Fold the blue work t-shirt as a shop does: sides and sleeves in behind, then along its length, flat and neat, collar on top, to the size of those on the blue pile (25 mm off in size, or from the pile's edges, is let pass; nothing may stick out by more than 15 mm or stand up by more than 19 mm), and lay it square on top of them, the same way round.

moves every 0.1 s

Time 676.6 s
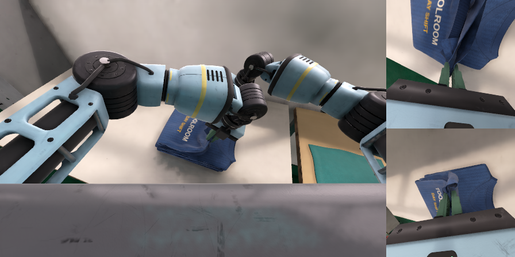C552 R533613373465592517587539469007e599559302 L516613326464592514586539468007e461542308 E500552

R498500501
hold
hold
hold
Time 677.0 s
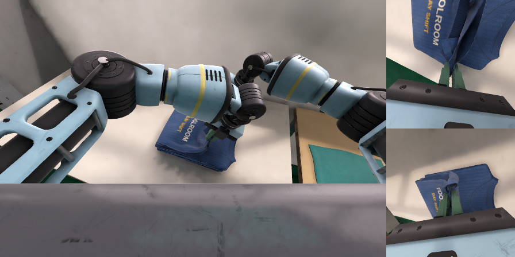C552 R533613373465592517587539469007e599559302 L516613326464592514586539468007e461542308 E500552

hold
R500500500
hold
hold
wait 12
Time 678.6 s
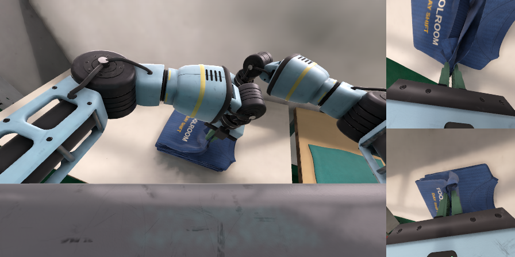C552 R533613373465592517587539469007e599559302 L516613326464592514586539468007e461542308 E500552

R505506498501500503500 L504506498501500503500
R509511496503500506500 L509512496502500506500
R512514496503500507500 L512514495502500506500
R511512497503500506500 L509508497502500504500
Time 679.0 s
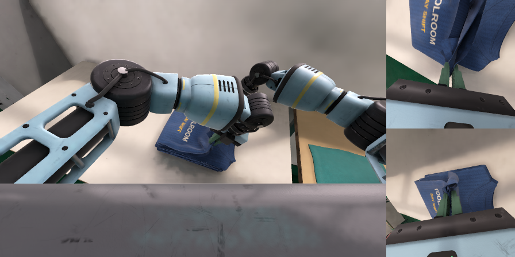C552 R536618372458588520583546470007e603563299 L519617325458589516584545469007e467545306 E500552

R506508498 L502503499
R501502499 L499501500
R500499500500500501500
hold
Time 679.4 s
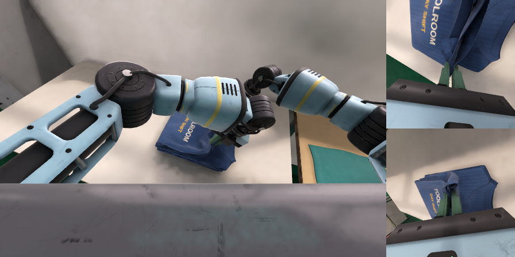C552 R538619371456587521582549471007e606564297 L519618325457589517583546469007e470546305 E500552

R501501500 L501500499500500501500
hold
hold
hold
hold
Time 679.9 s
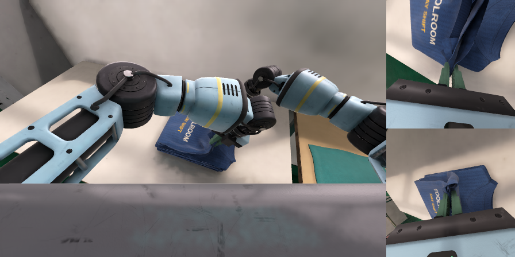C552 R537619371456587521582549471007e606564297 L519618324456588517583547469007e470546305 E500552

R499500500
L499500500
hold
hold
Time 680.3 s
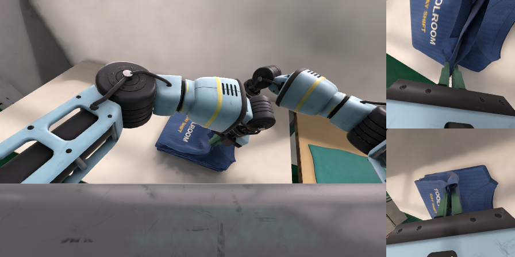C552 R537619371456587521582549471007e606564297 L519618325456588517583547469007e470546305 E500552

hold
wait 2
Le497509501
Le495518501
Le494522500
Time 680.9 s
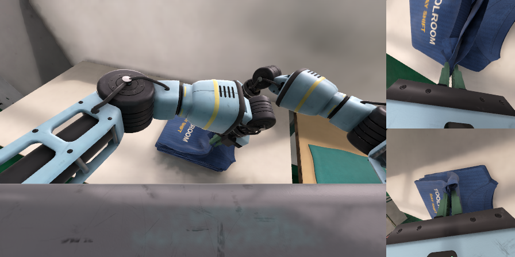C552 R537619371456587520582549471007e606564297 L519618324457588517583547469007e469549305 E500552

Le495521499
R503504499501500501500 L503505500501500498500
R507511498501500503500 L508513498504501494500
R511515498502500505500 L512517497505501492500
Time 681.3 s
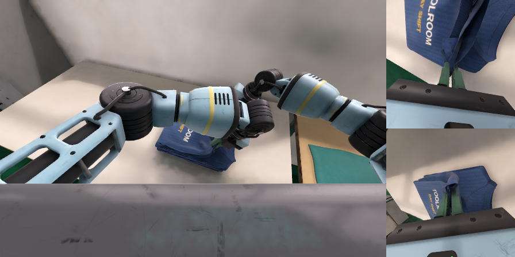C552 R539622371453586521581551471007e607566295 L522621324462590520585542470007e467556305 E500552

R512516498502500506500 L513518497505501491500
R511515498502500506500 L512517497505501493500
R510513498502500505500 L510514497505501495500
R510512497502500504500 L510512496504502497500
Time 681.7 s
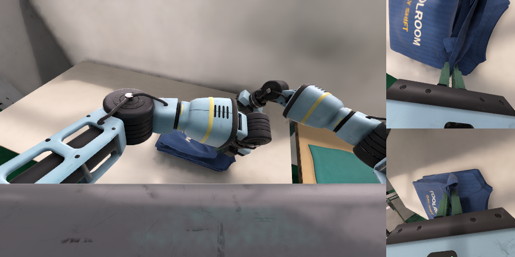C552 R544628369447581524577558473007e611571291 L526628323471592527589536471007e466559305 E500552

R509512496502500504500 L509512496504501497500
R508511497502500505500 L508512497e504512495
R507509498502500505500 L507510498502500499500e504512495
R506509498502500504500 L506509498
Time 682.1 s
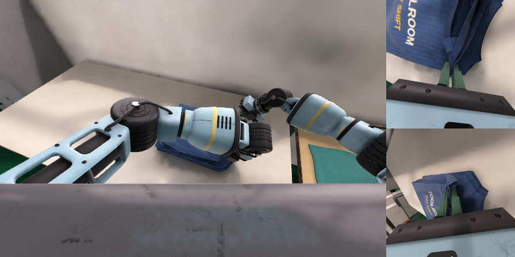C552 R547632369442577526573563474007e613574287 L529632321473591530589535472007e468564303 E500552

R506509498502500504500 L505508498501501500500
R504506499502500503500 L504506498
L502503499501500499500
R500500500500500501500
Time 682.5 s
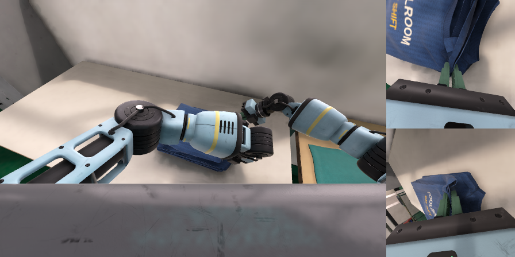C552 R548635368439575527571567476007e614577285 L531635321474591532589535472007e470565302 E500552

hold
hold
hold
R500500500500499500506 L500500499499500500505
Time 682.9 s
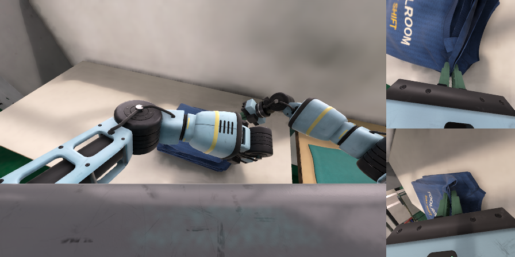C552 R548635368439574527570567476010e614577285 L531635321474591532589535472007e470565302 E500552

R500500499500499500509 L500500499499500500509
R501499499 L501500499
R501499499500500500508 L501500500500500499508
L501500500
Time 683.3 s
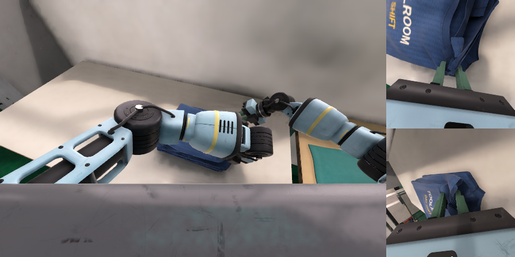C552 R549635367439574527571567476024e615577285 L531635321475592531589534471024e470565302 E500552

R501500500 L501499500499500499500
R505500498499500498500 L505499498498500497500
R510499496498500497503 L510499496498501494500
R512498495498500496500 L512499495498501493500
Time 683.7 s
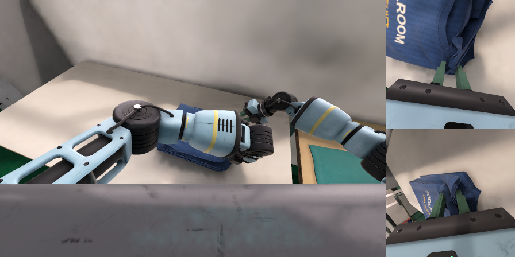C552 R551634366441577525572564475027e616576284 L534634319481594529591528470024e469565302 E500552

R512499495499500496500 L512498496497501493504
R512499496498500495500 L512499496497501493500
R512499496498500495500 L511499496497500492500
R512498496498500495500 L512499496497500492500
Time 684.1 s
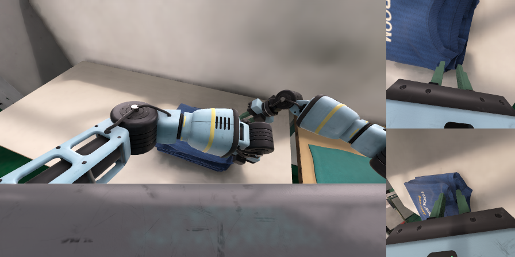C552 R557634364446581523577558474027e618573283 L539634318491597525593516468028e468566302 E500552

R512499495497500494500 L512499495497501492500
R513499495497500493500 L513499494497501491500
R513499494497501492500 L513499495497501491500
R513498495497501492500 L513499496497501491500
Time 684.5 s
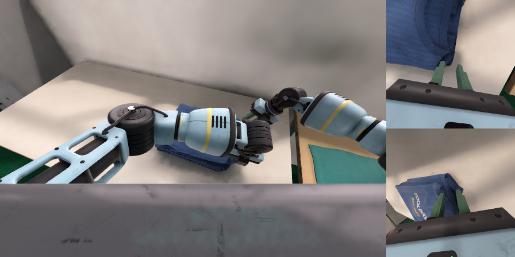C552 R562633362456587520582549471027e620570283 L545633315504598520594503466028e466568303 E500552

R512497496497500493500 L512497496497501492500
R507490498497500492500 L506489498497501495500
R501481500497500492500 L501481499497501497500
R497476500497500491500 L498476501497500499500
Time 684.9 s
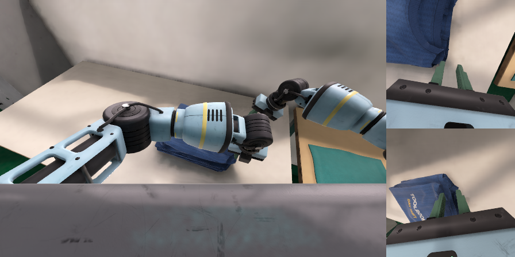C552 R565628361466593516587537469027e620566285 L547628314511598516594495465028e464567304 E500552

R497477500496500491500 L497476501497500499500
R497476501496500491500 L498476501497500499500
R497476501496500492500 L498476501497500499500
R497476501497500492500 L498476501497501500500
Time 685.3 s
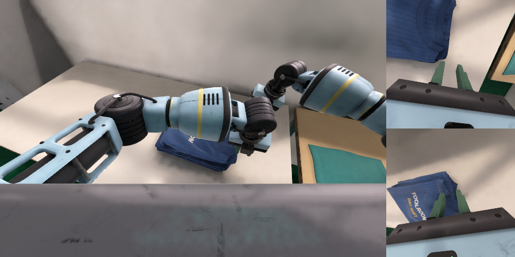C552 R564617362479597511591524467027e617560290 L546617315513599511593492465028e462562306 E500552

R498478500497500492500 L498478501497501500500e498493502
R499486500498500495500 L499487500
R500495501499500498500
hold
